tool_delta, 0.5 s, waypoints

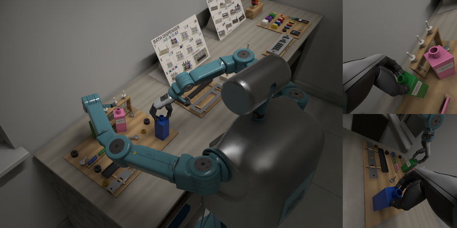R -39 992 945, 0 100 0, -99 0 -11, 34, tips 15 23 124, 24 71 125, 6 71 125. L -354 992 937, 0 100 0, 49 0 -87, 34, tips 15 -23 124, 24 -71 125, 6 -71 126. Base. Camera 1139, 0 72 70, 100 -1 0

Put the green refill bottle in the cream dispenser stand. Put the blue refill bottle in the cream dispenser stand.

R500500500500500500482t500509500i500491500m500490500 L500500500500500500483t500494500i500510500m500508500
